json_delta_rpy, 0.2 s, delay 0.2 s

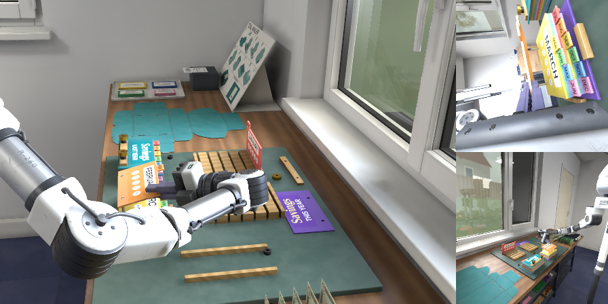R 566 114 111, -84 50 -22, 25 0 -97, 3. Base. Camera 540 -859 627, 17 90 -40, 98 -18 2

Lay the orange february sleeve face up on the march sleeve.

{"arm": {"grip": 0.00}}
